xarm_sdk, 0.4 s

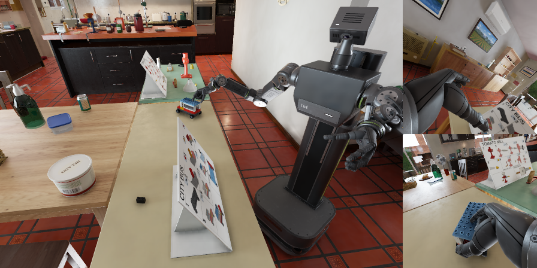R 349 -641 874, 70 24 -67, 24 -97 -9, 38, tips 13 5 104, 10 74 106, 5 36 62, -8 34 55, -18 33 50. L 516 233 1095, 81 -55 -23, -56 -83 1, 81, tips 13 10 103, 18 -89 104, 3 -89 105, -11 -90 102, -24 -88 86. Base. Camera 1058 364 1425, -49 -67 -55, -80 60 -1
right.set_servo_cartesian([349.4, -641.5, 873.7, -172.1, -47.6, 8.3])
right.set_gripper_position(396)
right.move_thumb(12.7, 5.1, 104.2)
right.move_index(10.4, 74.2, 105.5)
right.move_middle(5.3, 36.2, 62.2)
right.move_ring(-8.5, 33.9, 55.4)
right.move_little(-17.5, 32.9, 50.1)
left.set_servo_cartesian([515.5, 232.6, 1095.2, 178.6, -76.7, -32.7])
left.set_gripper_position(850)
left.move_thumb(12.6, 10.3, 103.3)
left.move_index(17.7, -89.0, 104.3)
left.move_middle(3.3, -89.5, 105.3)
left.move_ring(-10.6, -90.1, 102.1)
left.move_little(-23.7, -87.9, 85.8)
base.move(0.0, 0.0, 0.0)

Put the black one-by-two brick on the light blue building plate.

right.set_servo_cartesian([349.5, -642.2, 880.7, -171.2, -47.5, 7.6])
right.set_gripper_position(398)
right.move_thumb(12.7, 5.2, 104.2)
right.move_index(11.8, 73.5, 104.7)
right.move_middle(5.3, 35.8, 61.6)
right.move_ring(-8.5, 33.9, 55.3)
right.move_little(-17.7, 33.0, 49.9)
left.set_servo_cartesian([515.5, 232.1, 1095.4, 178.6, -76.7, -32.7])
base.move(0.2, -0.1, 0.0)
